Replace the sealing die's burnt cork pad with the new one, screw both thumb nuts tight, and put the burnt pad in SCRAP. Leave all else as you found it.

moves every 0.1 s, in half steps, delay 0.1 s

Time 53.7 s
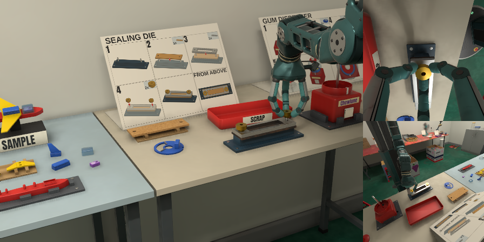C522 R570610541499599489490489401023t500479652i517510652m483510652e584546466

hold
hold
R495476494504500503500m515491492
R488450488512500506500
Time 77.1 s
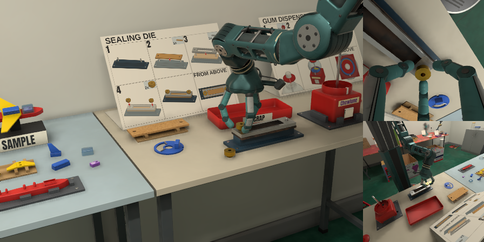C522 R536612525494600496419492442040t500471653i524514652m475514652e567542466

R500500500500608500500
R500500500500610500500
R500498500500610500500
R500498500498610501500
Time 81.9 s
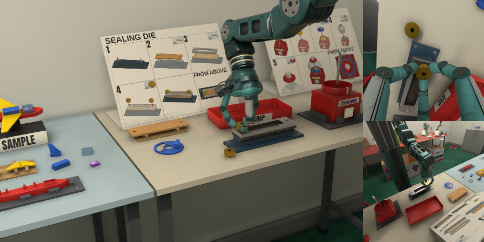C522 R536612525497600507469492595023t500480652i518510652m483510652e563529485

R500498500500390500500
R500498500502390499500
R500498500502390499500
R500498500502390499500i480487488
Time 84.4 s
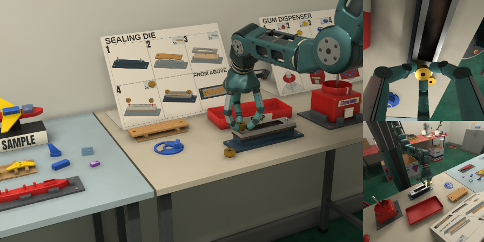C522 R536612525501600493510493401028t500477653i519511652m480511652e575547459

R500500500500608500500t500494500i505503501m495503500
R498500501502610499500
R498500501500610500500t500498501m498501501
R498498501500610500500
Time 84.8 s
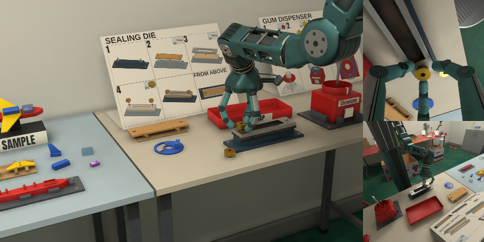C522 R536612525496600494440493420039t500471652i523513652m476514652e569544463

R500498500500610500500t500501500
R500500500499610498500
R500500500497610499500
R500498500500610500500
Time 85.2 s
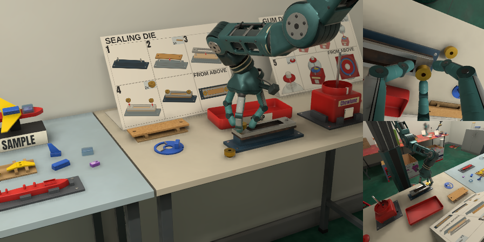C522 R536612525493600500401493489040t500471653i524514652m475514652e562536473

R500498500500610500500
R500498500498608501500
R500498500498610501500
R500500500500610500500
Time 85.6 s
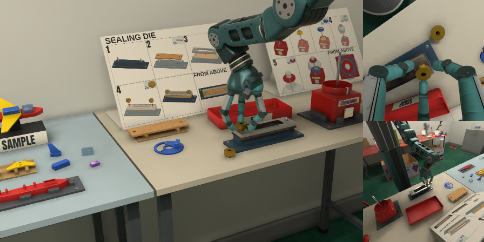C522 R535612525494600505424493564039t500472652i524514652m476514652e559528483

R500500500500610500500
R500500500500610500500
R500500500501610502500
R500500500501610502500
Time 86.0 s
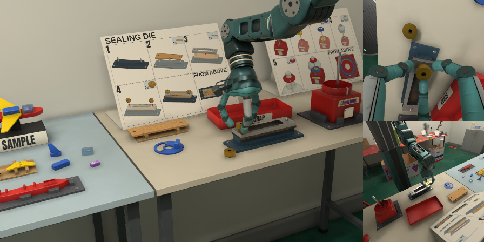C522 R535612525500600508495493600040t500472652i524514652m476514652e564529485

R503500501501610502500
R500500500501610502500
R500502500500610500500
R500502500498608501500
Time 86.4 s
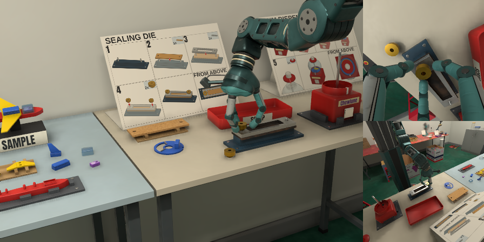C522 R535612525506600506569492572040t500472652i524514652m476514652e572538477

R500500500501608502500
R502500499503610501500
R502500499502610499500
R500500500500606500500
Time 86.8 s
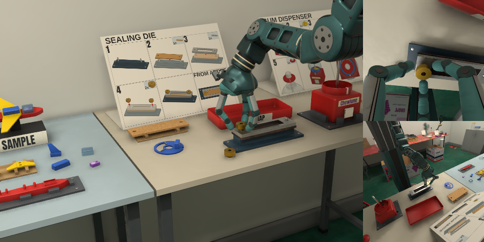C522 R536612525508600500600492500040t500472652i524514652m476514652e577545466

R498500501501588502500
R498500501503564501500
R499500498502534499500
hold
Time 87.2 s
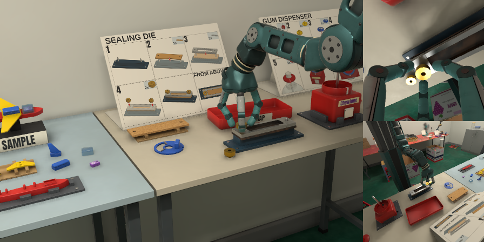C522 R535612526505600496579493439040t500472652i524514652m476514652e578547460

R500500500500502500500
hold
hold
Rt500503500i498499500m502499500
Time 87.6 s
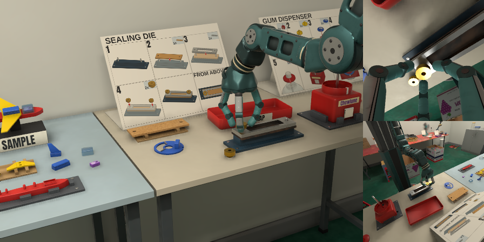C522 R535612525505600496576493435040t500472652i524514652m476514652e578548459

R500502500500498500500t500505500i496498500m504497500
hold
R502500499500498500500t500505500i496498500m504497500
R500498500500496500500t500505500i496498500m504497500
R499500498500494500500t500505500i496498500m504497500
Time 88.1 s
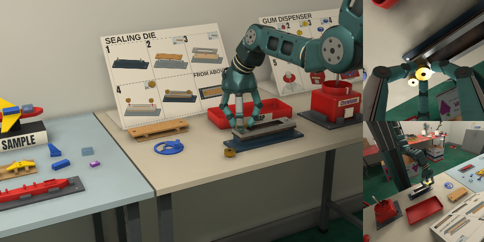C522 R535612525505600496576493436030t500477652i520512652m480512653e578548459

R500500500500488500500t500499500i496498500m501500500
R502500499499474498500t500506497i492496496m508495496
R501502497499442498500t500513493i485491491m516491491
R499502498498408501500t500517492i482490489m519489489
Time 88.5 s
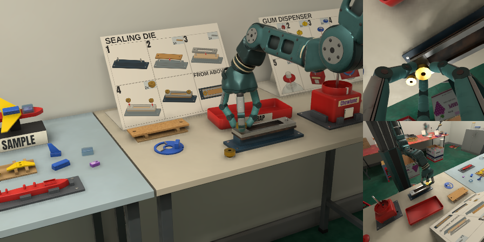C522 R536612525506600496583493445027t500477653i518510653m481511653e578547460

R499500498498392501500t500517492
R499498498500388500500t500518492i481488489m519489489
R499498498500388500500
R501498497498390501500
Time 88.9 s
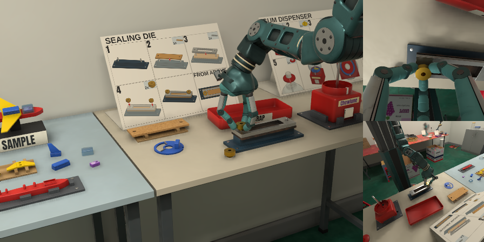C522 R536612525508600502599492514023t500479652i517510652m483510652e576544468

R502498499498390501500m519488489
R502498499499388498500
R501498497499388498500
R501498497500390500500
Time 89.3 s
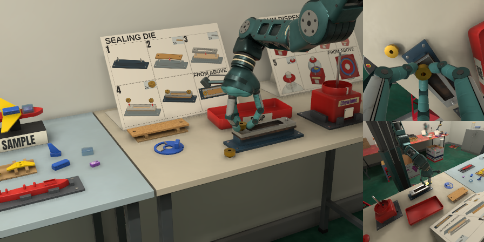C522 R535612525504600507556492582023t500479652i517510652m483510652e571536479

R502498499500390500500
R502498499499390498500
R502498499499390498500
R502498499499390498500
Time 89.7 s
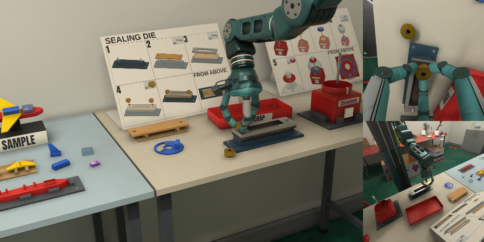C522 R535612525498600507479492597023t500480652i517510652m483510652e563529485

R502498499500390500500
R502498499500388500500i481488488m519488489
R502498499502388499500
R500498500502388499500
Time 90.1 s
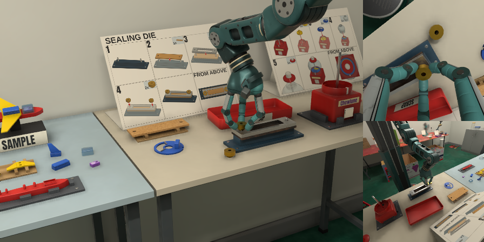C522 R535612525493600503414493551023t500480652i517510652m483510652e559529482

R500498500503390501500
R500498500501390502500
R500498500501390502500i481488489m519488489
R500498500503388501500
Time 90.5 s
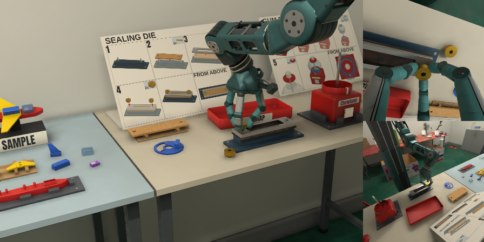C522 R535612525493600497404493473023t500480652i517510651m483510652e562537472

R500498500503388501500
R500498500501388502500i481488489m520488489
R500498500502388504500i481488489m519488489
R500498500502392504500i482488489m519487489
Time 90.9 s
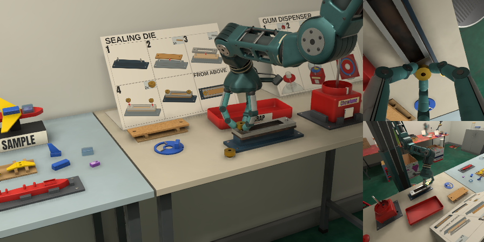C522 R535612525498600492455492411023t500479652i517510651m483510652e569544463

R500498500502410504500i482488489m519487489
R500498500502434504500i482488489m519487489
R500498500502464504500i482488489m519487489
Ri482488489m519487489
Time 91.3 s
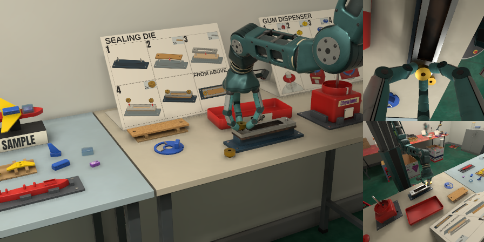C522 R536612525502600493518493402023t500479652i517510651m483510652e575547458

Ri482488489m519487489
Ri482488489m519487489
Rt500513494i486490492m515490492
R500498500499504503500t500505498i495497498m505496498
R500498500499510503500t500499500i501500500m499500500
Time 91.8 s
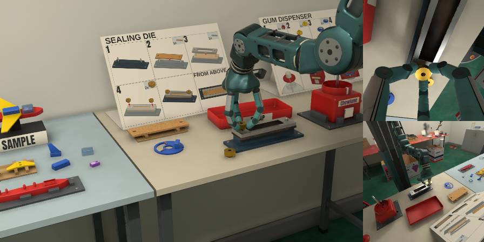C522 R536612525503600493524493403023t500479652i517510651m483510652e576548458

R500498500499520503500t500499500i501501500
R500500500500534500500t500499500i502501500m499501500
R500500500500564500500t500498500i502501500m499501500
R498500501500594500500t500495500i505503500m496503500
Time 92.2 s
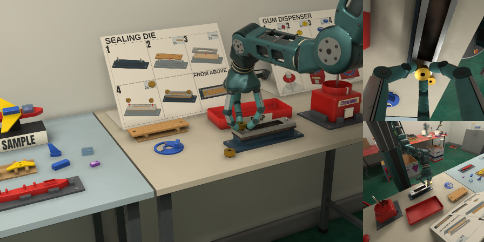C522 R536612525501600493510493401028t500477653i518511652m480511653e575547458

R498500501500608500500i505503500m495503499
R498498501500610500500m496502500
R498498501500610500500
R498498501500610500500
